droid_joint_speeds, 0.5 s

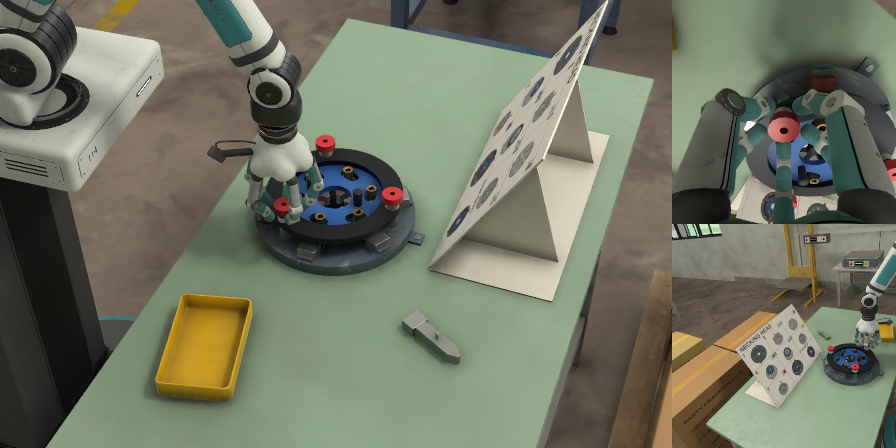R joints -8 20 133 0 28 -53, 433 56 892, 0 0 -100, 49 87 0, 40, tips 0 -29 147, 27 -9 146, 16 22 146, -17 23 146, -27 -9 147. Torso joints 698. Base. Camera 963 -1196 2108, -24 69 -68, 95 31 -2

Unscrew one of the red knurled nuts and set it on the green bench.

[0.00, 0.00, 0.00, 0.00, 0.00, 1.99, 0.74, 0.000, 0.000, 0.000, 0.000, 0.000, 0.000, 0.000, 0.000, 0.000, 0.000, 0.000, 0.000, 0.000, 0.000, 0.000, 0.000, 0.000, 0.000, 0.000]
